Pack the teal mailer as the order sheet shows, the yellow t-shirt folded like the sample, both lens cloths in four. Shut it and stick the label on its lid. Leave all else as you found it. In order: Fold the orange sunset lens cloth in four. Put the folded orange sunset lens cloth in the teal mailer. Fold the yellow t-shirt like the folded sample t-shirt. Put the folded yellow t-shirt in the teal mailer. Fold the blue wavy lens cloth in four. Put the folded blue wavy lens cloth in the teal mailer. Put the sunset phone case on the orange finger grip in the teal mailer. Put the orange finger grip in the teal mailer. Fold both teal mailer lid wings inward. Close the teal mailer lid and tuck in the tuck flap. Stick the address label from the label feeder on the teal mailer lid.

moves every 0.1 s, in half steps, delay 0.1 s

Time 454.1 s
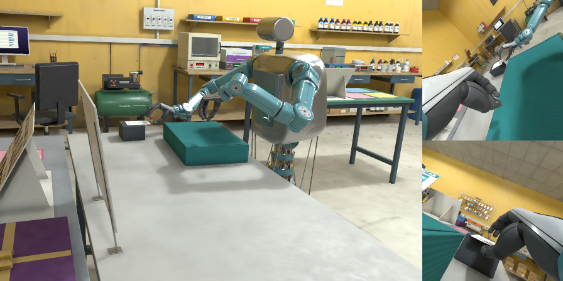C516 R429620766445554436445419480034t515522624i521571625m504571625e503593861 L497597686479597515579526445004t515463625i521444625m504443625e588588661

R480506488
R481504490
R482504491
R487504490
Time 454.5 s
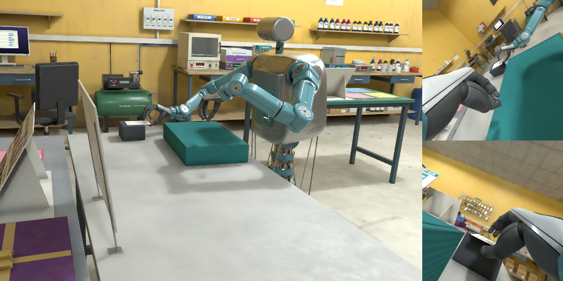C516 R424621764444553436446418480034t515522624i521571625m504571625e502593857 L497597686479597515579526445004t515463625i521444625m504443625e588588661

R489502493498500501500
hold
hold
R500500500
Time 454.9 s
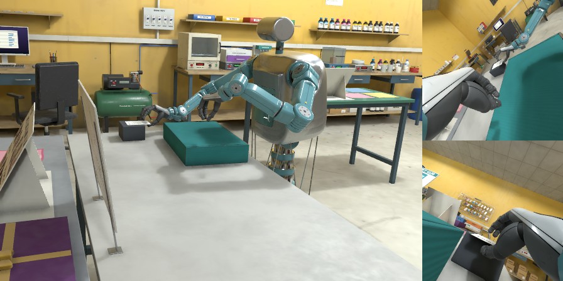C516 R423622762444552436446418480034t515522624i521571625m504571625e502594854 L497597686479597515579526445004t515463625i521444625m504443625e589588661

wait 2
R499500498t500505500i500495500m500496500
R496500498
Rt500505500i500495500m500496500
Rt500505500i500495500m500496500
Rt500504500i500495500m500496500
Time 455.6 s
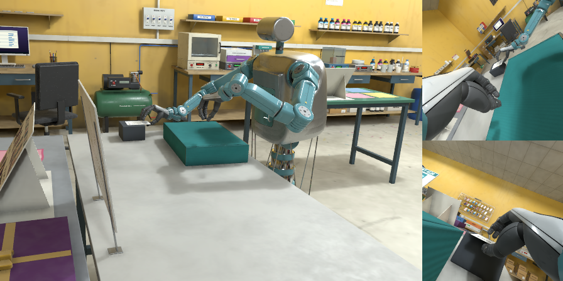C516 R422621762444552436446418480024t515527624i521566625m504567625e501594853 L497597686479597515579526445004t515463625i521444625m504443625e589588661

Rt500504500i500495500m500496500
Rt500504500i500495500m500496500
Rt499505500i500495500m500496500
Rt499505500i500494500m500496500
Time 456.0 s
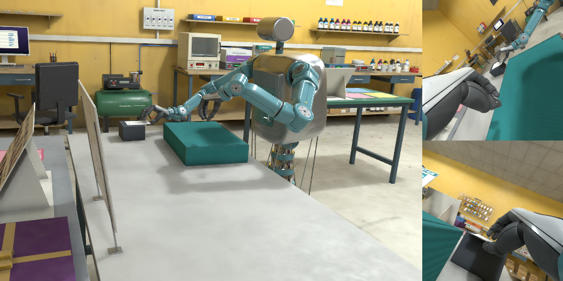C516 R422621762444552436446418480014t516532625i521560626m504562625e501594853 L497597686479597515579526445004t515463625i521444625m504443625e589588661

Rt500505500i500494500m500496500
Rt500505500i500494500m500496501
Rt500505500i500495500m500496501
Rt500505500m500495500
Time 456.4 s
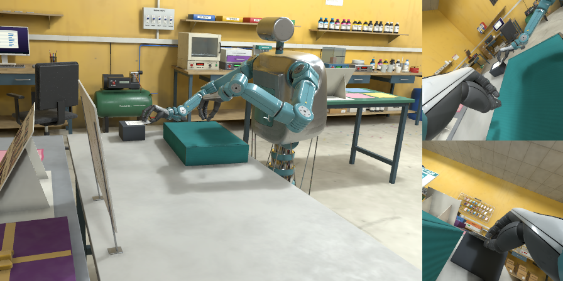C516 R422622762444552436446418480002t515538625i521553626m504557626e501594853 L497597686479597515579526445004t515463625i521444625m504443625e589588661

Rt500500499i500498499m500494499
Rt501507497i499493497m500497498
Rt501515494i499489495m500496497
Rt502521492i499487494m501495496
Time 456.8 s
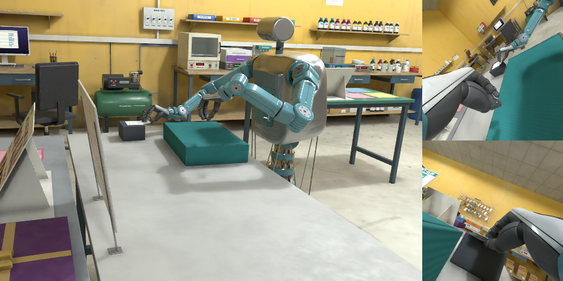C516 R422621762444552436446418480000t515539624i521551626m504555626e501594853 L497597686479597515579526445004t515463625i521444625m504443625e589588661

Rt502519493i499487495m501494497
hold
R500500500t502517493i498486494
R500496500
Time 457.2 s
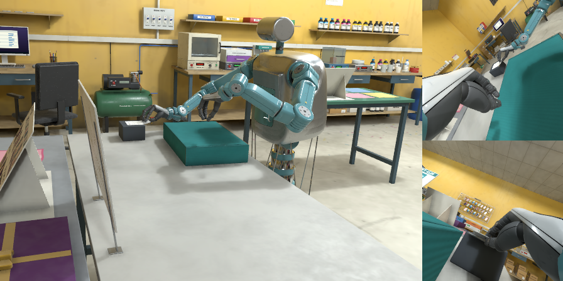C516 R422621762444552436446418480000t515542624i522552626m505555625e501594853 L497597686479597515579526445004t515463625i521444625m504443625e588588661

R500492500
R499488498
R499484498
R499482498
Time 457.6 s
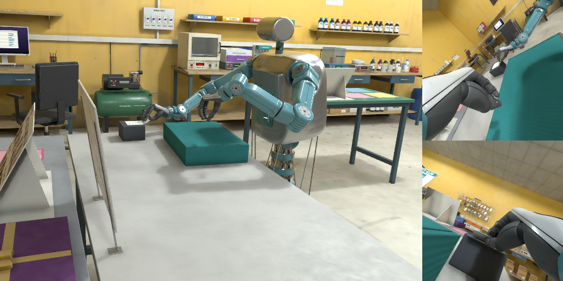C516 R422620762444552436446418480000t515542624i522551626m505554625e501593853 L497597686479597515579526445004t515463625i521444625m504443625e588588661

R499482498
R499484498
R497486500
R497488500
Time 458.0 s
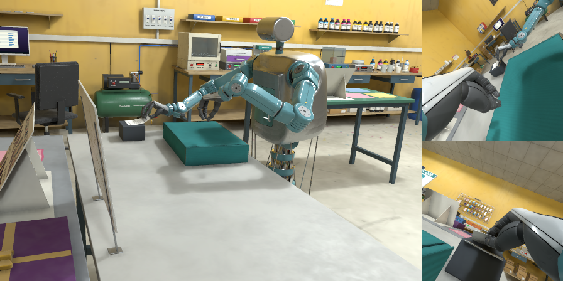C516 R421616762444552436446418480000t515542624i521551626m505554625e501592854 L497597686479597515579526445004t515463625i521444625m504443625e588588661

R497492500
hold
hold
hold
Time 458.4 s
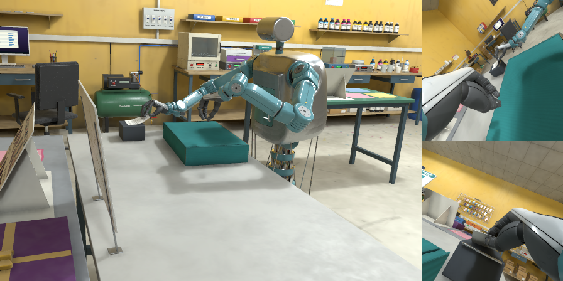C516 R421615762444552436446418480000t515542624i521551626m505554625e500592854 L497597686479597515579526445004t515463625i521444625m504443625e589588661

R502490499t502514494i498488495m500496498
R503480500t502513495i499489495m500497498
R501470502t502512496i499490496m500497499e492480512
R503466500t502511496
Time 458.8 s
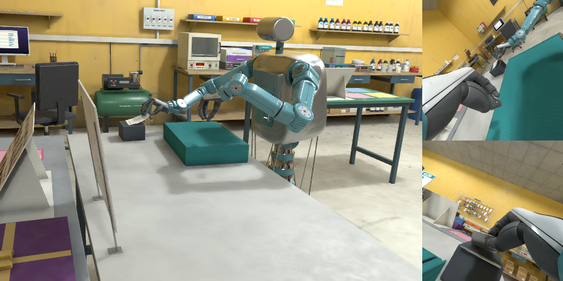C516 R421612762444552436446418480000t515542624i522551625m505554625e500591855 L497597686479597515579526445004t515463625i521444625m504443625e588588661

R503462497
R504462499t501510496i499491496
R503462500t501510497
R506464498i499491497
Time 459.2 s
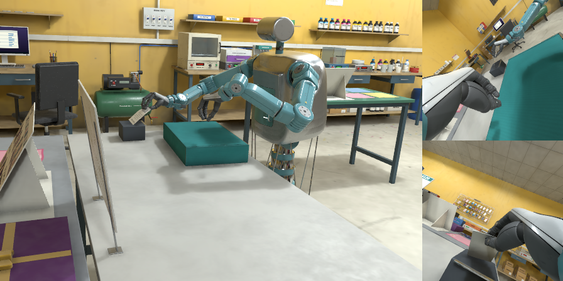C516 R422604762444552436446418480000t515542624i522551625m505554625e498587858 L497597686479597515579526445004t515463625i521444625m504443625e589588661

R518468493
R529470488
R548474483m500497498
R561474477500500503500e495486507
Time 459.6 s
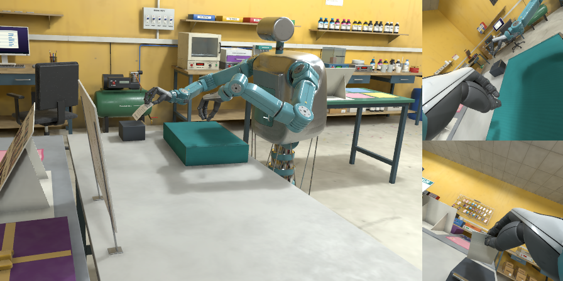C516 R426598760444552436446418480000t515541624i522551626m505554625e497583860 L497597686479597515579526445004t515463625i521444625m504443625e589588661

R575476471498500504500e497490503
R581480468
R582484467500500503500
R581492468500500503500
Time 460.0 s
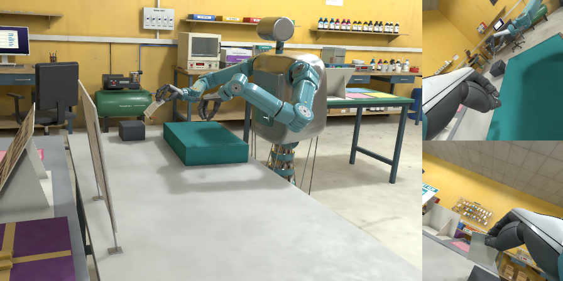C516 R442593754443551435448417481000t515541624i522551626m505555625e497581861 L497597686479597515579526445004t515463625i521444625m504443625e589587662

R578496468
R576500466498500501500e501518470
R580500464e500520463
R584500463500502503500e505526456
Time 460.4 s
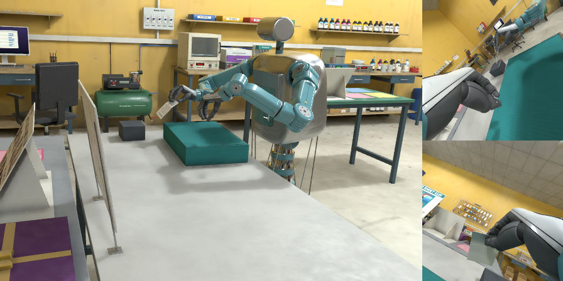C516 R458592746442549435449416482000t515541624i522551626m505555625e497585856 L497597686479597515579526445004t515463625i521444625m504443625e589588662

R587502463500502503500e510532450
R588502462498502504500t502510496m500498499e513534444
R588504462e516534439
R585504462500502503500e519532436
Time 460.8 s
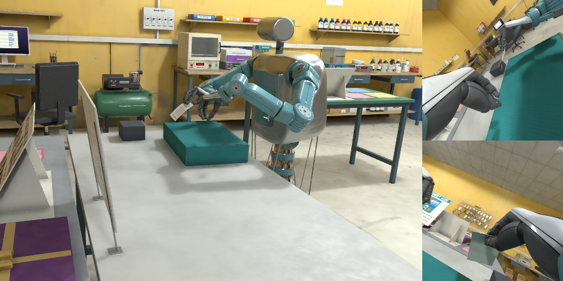C516 R477592738440548436451415483000t515541624i522551626m505555625e499591846 L497597686479597515579526445004t515463625i521444625m504443625e588588662

R580502464500502503500e522530437
R574502466498502501500e525528440
R565502471498502501500e524524445
R557504475e524520454
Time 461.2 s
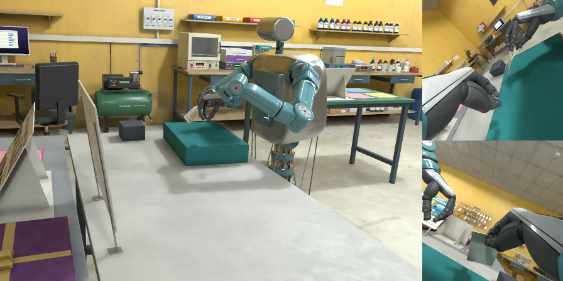C516 R493593730438547437451414484000t515541624i522551626m505555625e503598833 L497597686479597515580526445004t515463625i521444625m504443625e588588662

R546502480
R532502486
R518500493
hold
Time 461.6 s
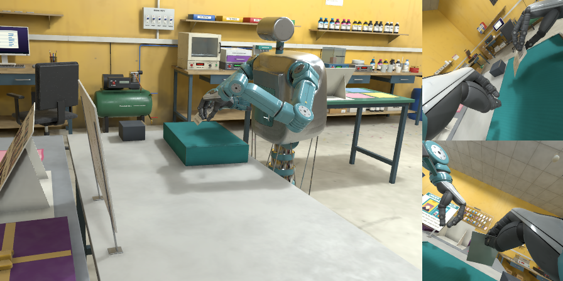C516 R501593727438546437452414484000t515541624i522551626m505555625e507601825 L497597686479597515579526445004t515463625i521444625m504443625e588588662

hold
hold
R497504497497502500500 L497504505499500498500
R496510495494504500500 L492508509496500495500
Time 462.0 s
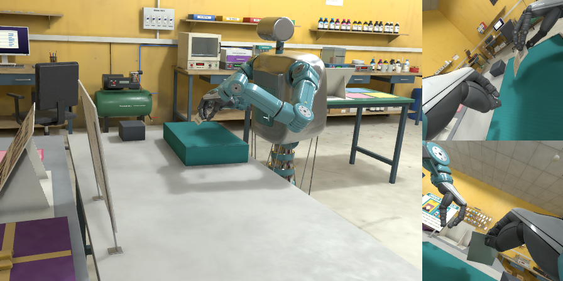C516 R502593726438546437452414485000t515541624i522551626m505555625e507601824 L497597686479597515580526445004t515463625i521444625m504443625e589588662

R496514493493506498500 L489510515495500494500
R495516491493506498500 L487512516496500493500
R494518490492506496500 L486516520495500491500
R494520490489506496500 L484518521494500490500
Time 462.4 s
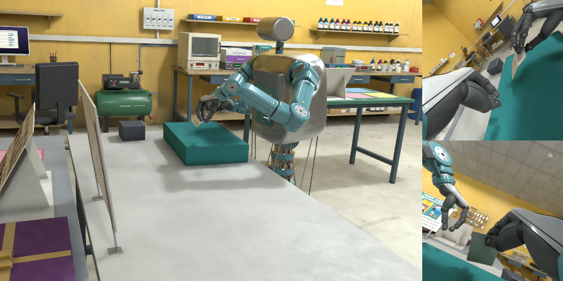C516 R501596725435543437450414491000t515541624i522551626m505555625e510603823 L495599689483598512581520444004t515463625i521444625m504443625e585588663

R494520490489506496500 L483518523494500490500
R495518488489506496500 L483518523494500492500
R495518491490506495500 L484516521494500492500
R495516491492506496500e511504485 L487514519494500492500
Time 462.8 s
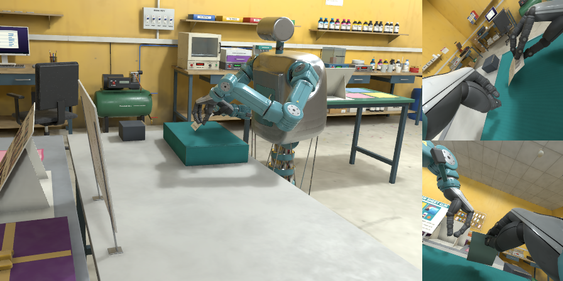C516 R499600722434540437448415500000t515541624i522551626m505555625e513606820 L491603693490599507582512443004t515463625i521444625m504443625e579588665

R496514493493504498500 L489512515496500493500
R496510495496504498500 L492508509
L497504505499500498500
Rt503510497
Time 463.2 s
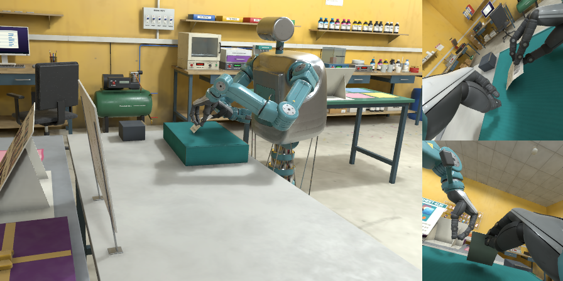C516 R498602721432539437446416506000t515541624i522551626m505555625e515607818 L490605696494600504582507443004t515463625i521444625m504443625e575587667

hold
hold
R500504500 L497502505
R500508500 L495502512
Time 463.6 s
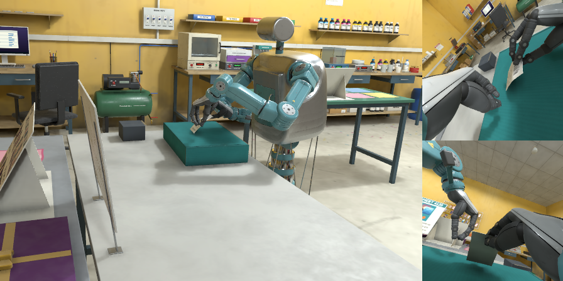C516 R498602721432539437446416506000t516541624i522551626m505555625e516607818 L490605696494600504582507443004t515463625i521444625m504443625e575587667

R500510500 L491502518
R502512499 L490502522
R506514500498500501500 L488504526500502500500
R508516504 L486504527
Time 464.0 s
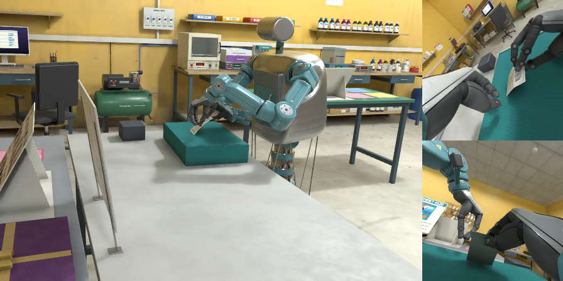C516 R499605721432539437446416506000t516541624i522551626m505555625e516608818 L488606700494600504582507443004t515463625i521444625m504443625e573588668

R512516505498500501500 L486504527
R512518505498500501500 L488506529
R511516504500500503500 L488506526500502500500
R508516504500500503500 L489508525
